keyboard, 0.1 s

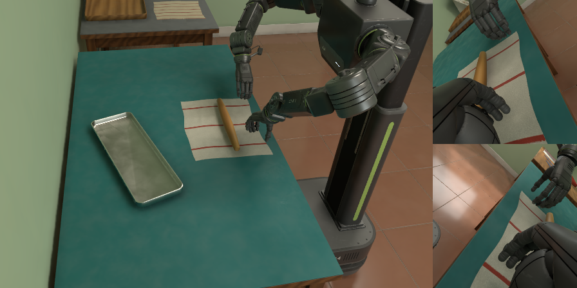R 153 853 1366, 0 100 0, 17 0 -99, 36, tips 13 15 105, 18 64 105, 3 64 105, -10 64 102, -23 66 92. L 190 849 1108, 0 100 0, 51 0 -86, 48, tips 13 -9 105, 18 -70 106, 4 -69 105, -10 -70 102, -23 -72 91. Base. Camera 895, 3 63 78, 100 -4 0

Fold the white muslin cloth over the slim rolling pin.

R> f1 s1 L> d5 f4 s6 e4
